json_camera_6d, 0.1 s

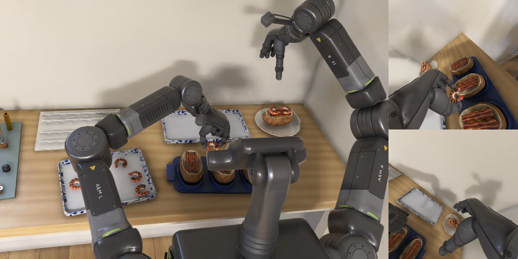R 216 -182 1056, -11 77 63, -20 -64 74, 96, tips 15 -12 123, 21 106 124, 4 106 125, -13 107 122, -28 104 102. L 58 45 1154, -12 77 63, -96 7 -27, 21, tips 15 -21 124, 15 -70 125, 7 -45 63, -10 -42 56, -22 -41 51. Base. Camera 1732, 11 -77 -63
{"right": {"position": [0.216, -0.182, 1.056], "rotation": [-0.974, 0.045, -0.223, -0.200, -0.639, 0.743], "gripper": 0.096, "thumb": [0.015, -0.012, 0.123], "index": [0.021, 0.106, 0.124], "middle": [0.004, 0.106, 0.125], "ring": [-0.013, 0.107, 0.122], "little": [-0.028, 0.104, 0.102]}, "left": {"position": [0.058, 0.045, 1.154], "rotation": [0.252, 0.636, -0.730, -0.961, 0.075, -0.267], "gripper": 0.021, "thumb": [0.015, -0.021, 0.124], "index": [0.015, -0.070, 0.125], "middle": [0.007, -0.045, 0.063], "ring": [-0.010, -0.042, 0.056], "little": [-0.022, -0.041, 0.051]}, "base": [0.000, 0.000, 0.000]}

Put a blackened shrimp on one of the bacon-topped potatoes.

{"right": {"position": [0.216, -0.183, 1.056], "rotation": [-0.974, 0.045, -0.223, -0.200, -0.640, 0.742], "gripper": 0.096, "thumb": [0.015, -0.012, 0.123], "index": [0.021, 0.106, 0.124], "middle": [0.004, 0.106, 0.125], "ring": [-0.013, 0.107, 0.122], "little": [-0.028, 0.104, 0.102]}, "left": {"position": [0.119, 0.049, 1.165], "rotation": [0.272, 0.632, -0.725, -0.956, 0.095, -0.277], "gripper": 0.006, "thumb": [0.015, -0.030, 0.123], "index": [0.016, -0.062, 0.124], "middle": [0.007, -0.045, 0.062], "ring": [-0.010, -0.042, 0.056], "little": [-0.021, -0.041, 0.052]}, "base": [0.000, 0.000, 0.000]}
